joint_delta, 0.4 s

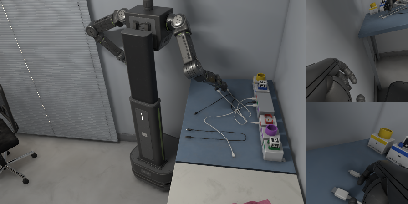R joints -48 32 12 99 18 -13 62, 254 -420 40, 29 32 -90, 73 -68 -1, 15, tips 14 20 91, 14 59 92, 5 37 63, -8 34 55, -18 32 50. L joints -40 72 -38 118 -23 -2 71, 132 222 75, -21 -27 -94, -79 62 0, 13, tips 14 -21 90, 15 -58 91, 6 -37 62, -8 -33 55, -18 -33 50. Torso joints 929. Base. Camera -1359 -989 1152, 66 48 -58, 54 -84 -9

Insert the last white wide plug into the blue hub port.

R531499475463497515492499t500500500m500500500r500499500l500500500 L501500499500500500500501t500500500i500500500m500500500r500500500l501500499 B500500500
